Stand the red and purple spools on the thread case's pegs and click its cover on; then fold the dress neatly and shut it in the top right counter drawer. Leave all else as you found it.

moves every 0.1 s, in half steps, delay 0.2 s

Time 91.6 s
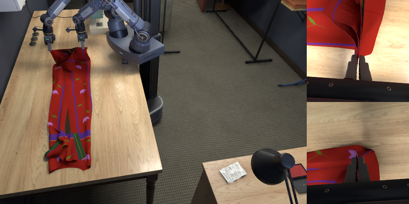C545 R315752633486598490482508598002e371652684 L374753644497600494482505598004e435646631

hold
hold
hold
hold
B501502500
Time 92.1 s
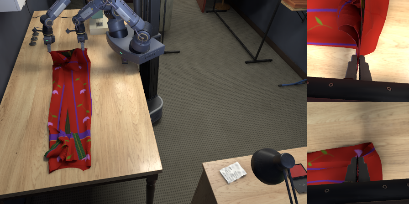C545 R315751629485598489482508598002e372652682 L375752640498600493482506598004e436645629

B505509500
B511519500
B518530500
B523540500
B527547499
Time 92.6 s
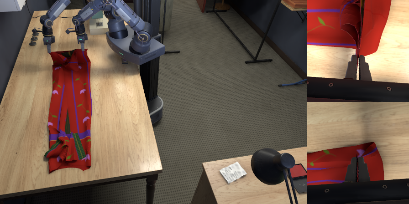C545 R316751625485598489482508598002e373652677 L376752636498600493482506598004e437645624

B530552499
B531553500
B532554500
B531553500
B528549499
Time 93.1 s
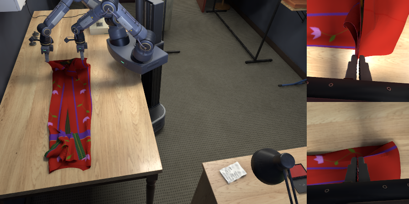C545 R321751595485598489482508598002e378652648 L381752606498600493482506598004e442645595

B524542500
B520535500
B514525500
B508514500
hold
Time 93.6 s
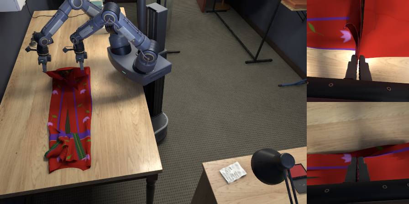C545 R326751567485598489482508598002e383652620 L386752578497600494482506598004e447645567

hold
L501498503
hold
hold
R509500471501500503500 L509500471
